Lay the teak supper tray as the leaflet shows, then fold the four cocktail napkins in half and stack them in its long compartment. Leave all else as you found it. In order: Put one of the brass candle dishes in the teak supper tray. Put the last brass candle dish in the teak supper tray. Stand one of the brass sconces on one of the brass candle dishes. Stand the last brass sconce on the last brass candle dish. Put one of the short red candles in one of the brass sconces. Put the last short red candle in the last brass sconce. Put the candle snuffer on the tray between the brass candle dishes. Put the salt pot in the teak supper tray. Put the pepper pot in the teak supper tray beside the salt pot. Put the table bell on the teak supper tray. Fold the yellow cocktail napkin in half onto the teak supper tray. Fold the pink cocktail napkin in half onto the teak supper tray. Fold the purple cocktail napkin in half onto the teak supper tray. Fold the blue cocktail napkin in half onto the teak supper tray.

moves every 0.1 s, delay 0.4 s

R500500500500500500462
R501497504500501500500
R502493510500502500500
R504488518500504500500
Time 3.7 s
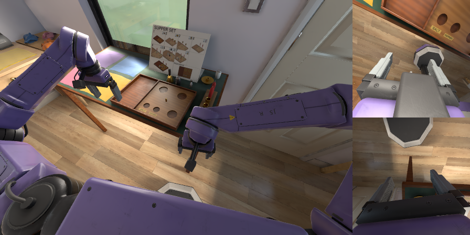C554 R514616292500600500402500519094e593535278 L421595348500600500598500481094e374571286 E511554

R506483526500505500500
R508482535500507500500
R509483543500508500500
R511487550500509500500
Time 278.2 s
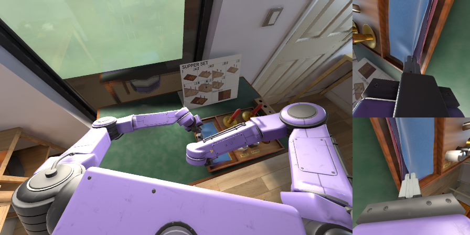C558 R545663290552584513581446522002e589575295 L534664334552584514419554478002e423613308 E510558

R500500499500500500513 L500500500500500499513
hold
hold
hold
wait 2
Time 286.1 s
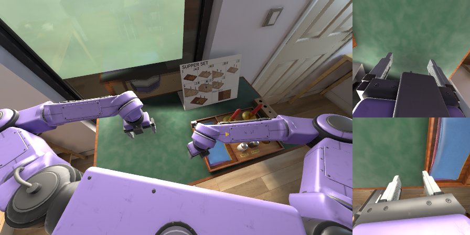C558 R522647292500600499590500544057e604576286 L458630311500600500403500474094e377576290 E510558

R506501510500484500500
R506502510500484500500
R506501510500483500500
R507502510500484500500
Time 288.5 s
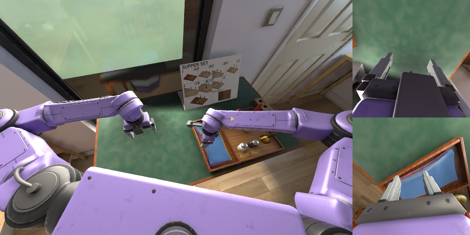C558 R534652310500600499507501600057e608568283 L458630311500600500403500474094e377576290 E510558

R506509508501485500500
R506513507500487500500
R505516505500491500500
R504516503
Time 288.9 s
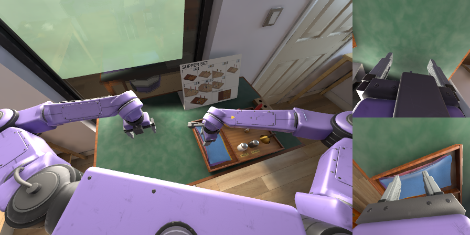C558 R536653312500600499490501600057e608568282 L458630311500600500403500474094e377576290 E510558

R502512501
hold
hold
hold
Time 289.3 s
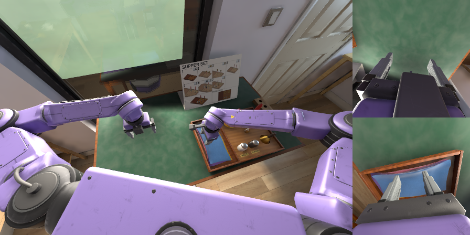C558 R537657315500600499476501597057e608569283 L458630311500600500403500474094e377576290 E510558

hold
R500503500
R500506500
R500508500
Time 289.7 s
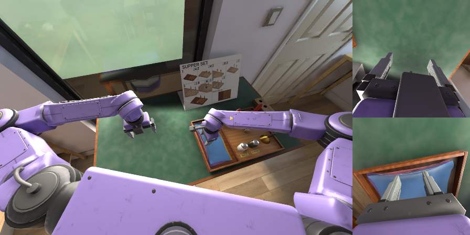C558 R538660315500600499474501597057e607570283 L458630311500600500403500474094e377576290 E510558

R499509500
R498509500
R497508499
R497508499
R497507499
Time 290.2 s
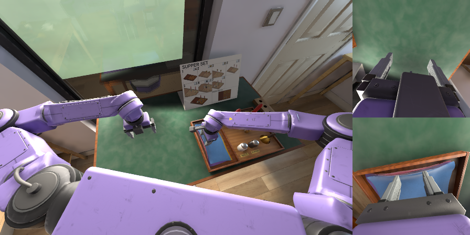C558 R538661315500600499474501597057e607571283 L458630311500600500403500474094e377576290 E510558

R497507499
R497507499
R498507499
R498507499
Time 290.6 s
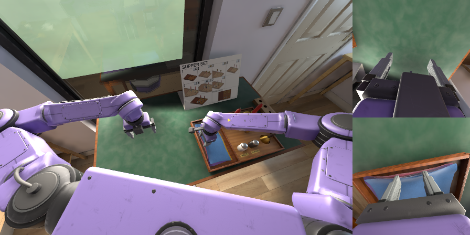C558 R537664315500600499474501597057e606572284 L458630311500600500403500474094e377576290 E510558

R499507499
R499506500
R500505500
R500506500500500500497
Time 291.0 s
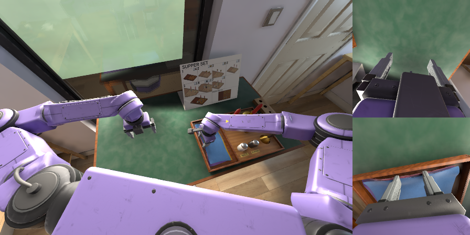C558 R536666315500600499474501597057e605573285 L458630311500600500403500474094e377576290 E510558

R500505500500500501496
R500502500
R500500500500500500503
hold
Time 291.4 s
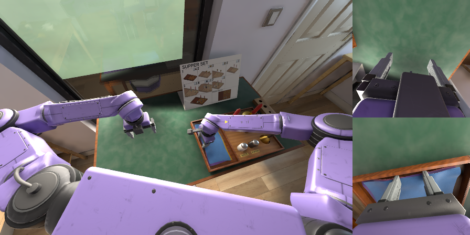C558 R536668315500600499474501597057e605574286 L458630311500600500403500474094e377576290 E510558

hold
hold
hold
hold
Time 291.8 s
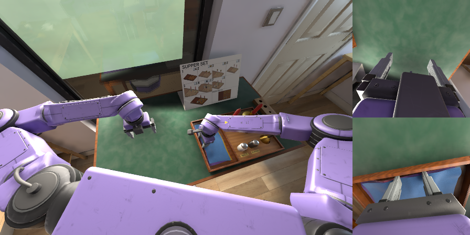C558 R536668314500600499474501597056e605575285 L458630311500600500403500474094e377576290 E510558

R500496499
R500492500
R500485500
R501481500
R500477500
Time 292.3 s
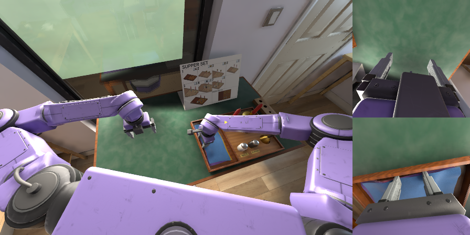C558 R536668315500600499474501597056e604575286 L458630311500600500403500474094e377576290 E510558

R499476500
R498476500
R497476499
R496477499
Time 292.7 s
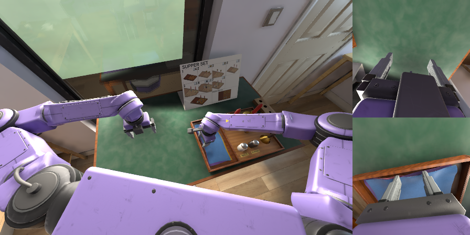C558 R536664314500600499474501597056e605573285 L458630311500600500403500474094e377576290 E510558

R496479498
R497485499
hold
hold
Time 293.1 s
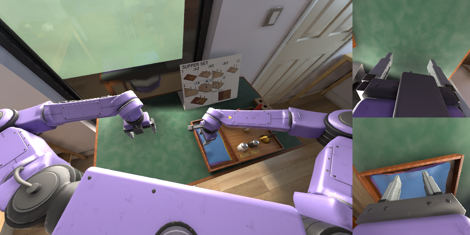C558 R536657314500600499474501597056e606569284 L458630311500600500403500474094e377576290 E510558

hold
hold
R496492500500500500538
R492484500
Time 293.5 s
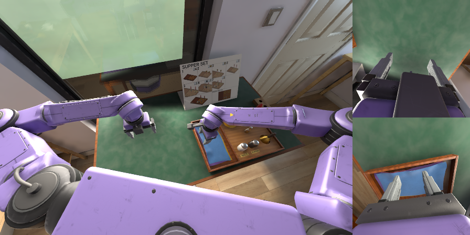C558 R535652314500600499474501597056e606566284 L458630311500600500403500474094e377576290 E510558

R486473499
R481466499
R477457498
R474451499e488481506
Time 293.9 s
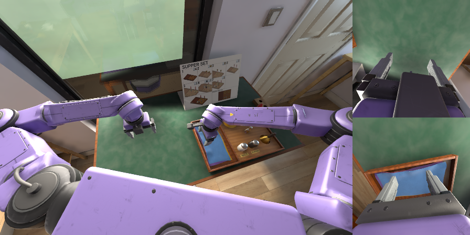C558 R534651314500600499474501597089e606566284 L458630311500600500403500474094e377576290 E510558

R471447498
R471446498
R472449498
R475453498
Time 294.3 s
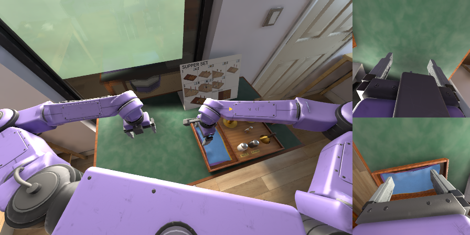C558 R529641314500600499474501597094e604561285 L458630311500600500403500474094e377576290 E510558

R479461498
R483468499
R489480499
hold
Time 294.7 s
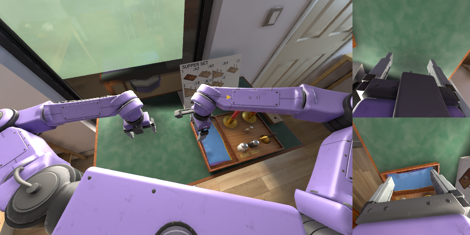C558 R520625313500600499474501597094e599554287 L458630311500600500403500474094e377576290 E510558

hold
hold
hold
hold
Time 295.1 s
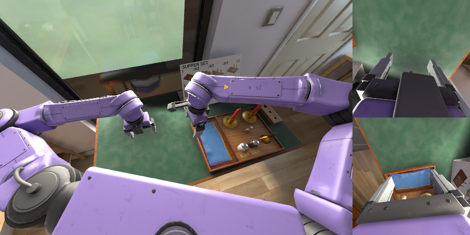C558 R515615313500600499474501597094e594549288 L458630311500600500403500474094e377576290 E510558

hold
hold
hold
hold
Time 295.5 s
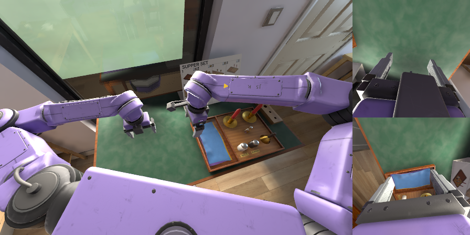C558 R515615313500600499474501597094e594549288 L458630311500600500403500474094e377576290 E510558

hold
hold
hold
hold
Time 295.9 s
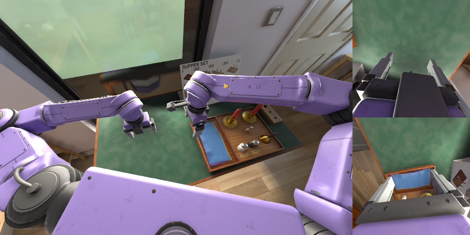C558 R515615313500600499474501597094e594549288 L458630311500600500403500474094e377576290 E510558

done
